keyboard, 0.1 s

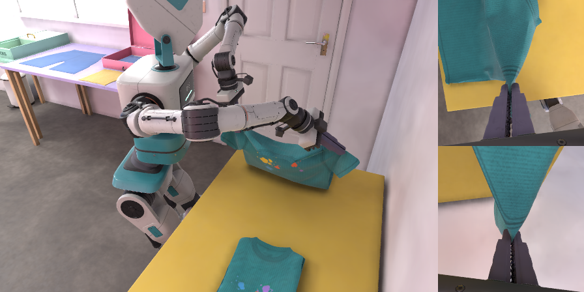R 389 571 857, 78 62 9, 26 -45 85, 3. L 66 586 1031, 20 98 -4, -44 5 -90, 4. Base. Camera 811, -1 54 84, 100 1 0

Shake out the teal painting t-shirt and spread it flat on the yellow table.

R> d1 w1 z2 L> z2
